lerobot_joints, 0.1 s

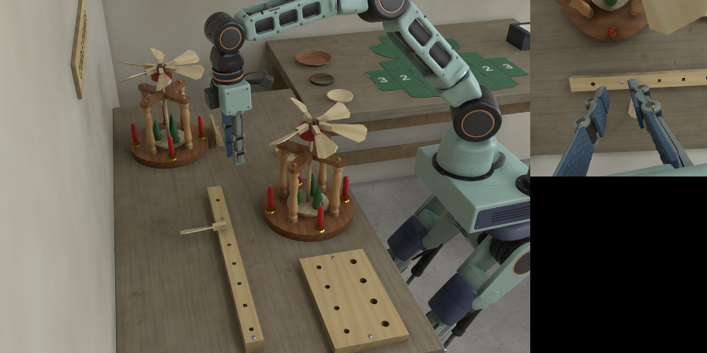R joints 25 39 37 66 -22 83 -1, 602 -52 213, -4 0 -100, -16 99 1, 30. Torso joints 297. Base. Camera 823 1000 900, -22 -79 -58, -96 27 -1
{"j1.pos": 25.5, "j2.pos": 38.9, "j3.pos": 36.6, "j4.pos": 66.5, "j5.pos": -21.9, "j6.pos": 83.3, "j7.pos": -1.1, "grip.pos": 22, "t1.pos": 297.0, "forward.pos": 0.0, "left.pos": 0.0, "turn_left.pos": 0.0}

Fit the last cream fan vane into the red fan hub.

{"j1.pos": 19.8, "j2.pos": 45.4, "j3.pos": 33.5, "j4.pos": 61.9, "j5.pos": -23.3, "j6.pos": 80.4, "j7.pos": 6.6, "grip.pos": 22, "t1.pos": 297.0, "forward.pos": 0.1, "left.pos": -0.1, "turn_left.pos": 0.0}
